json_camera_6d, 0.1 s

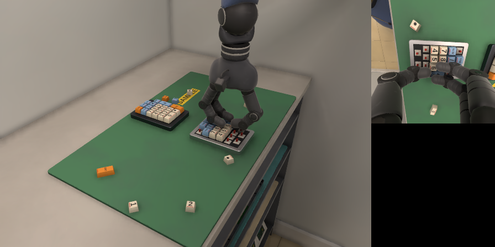R 108 2 757, 1 83 55, -85 -28 45, 4, tips 0 -16 159, 15 15 161, -15 7 158. Base. Camera 458, -1 -83 -55
{"arm": {"position": [0.108, 0.002, 0.757], "rotation": [-0.533, 0.471, -0.703, -0.846, -0.284, 0.451], "gripper": 0.004, "thumb": [0.000, -0.016, 0.159], "index": [0.015, 0.015, 0.161], "middle": [-0.015, 0.007, 0.158]}, "base": [0.000, 0.000, 0.000]}

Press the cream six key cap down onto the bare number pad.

{"arm": {"position": [0.108, 0.003, 0.758], "rotation": [-0.532, 0.472, -0.703, -0.846, -0.284, 0.451], "gripper": 0.009, "thumb": [0.000, -0.019, 0.159], "index": [0.015, 0.018, 0.162], "middle": [-0.015, 0.010, 0.158]}, "base": [0.000, 0.000, 0.000]}
